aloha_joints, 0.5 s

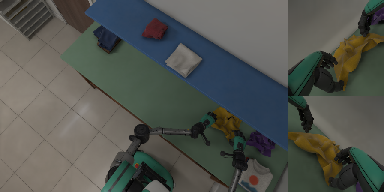R joints 46 38 -26 86 44 -44 2, 700 -245 26, 37 11 -92, 88 27 39, 52, tips 13 18 124, 21 85 125, 4 84 125, -13 85 122, -27 87 109. L joints 72 13 -69 74 13 -50 55, 698 -63 25, 37 -12 -92, -88 26 -39, 50, tips 16 -19 124, 21 -85 126, 4 -84 126, -13 -85 122, -28 -87 109. Torso joints 166. Base. Camera 297 211 1219, 21 17 -96, 61 -79 0
[1.264, 0.219, -1.200, 1.298, 0.231, -0.865, 0.951, 0.52, 0.016, -0.019, 0.124, 0.021, -0.085, 0.126, 0.004, -0.084, 0.126, -0.013, -0.085, 0.122, -0.028, -0.087, 0.109, 0.803, 0.658, -0.446, 1.509, 0.771, -0.759, 0.029, 0.54, 0.013, 0.018, 0.124, 0.021, 0.085, 0.125, 0.004, 0.084, 0.125, -0.013, 0.085, 0.122, -0.027, 0.087, 0.109, 0.166, 0.000, 0.000, 0.000]

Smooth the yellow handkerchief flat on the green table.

[1.192, 0.314, -1.196, 1.488, 0.179, -0.965, 1.002, 0.89, 0.010, 0.016, 0.120, 0.021, -0.085, 0.126, 0.004, -0.084, 0.126, -0.013, -0.085, 0.122, -0.027, -0.087, 0.109, 0.666, 0.714, -0.399, 1.678, 0.687, -0.785, 0.151, 0.86, 0.018, -0.013, 0.121, 0.021, 0.085, 0.125, 0.004, 0.084, 0.125, -0.013, 0.085, 0.122, -0.027, 0.087, 0.109, 0.165, 0.000, 0.000, 0.000]
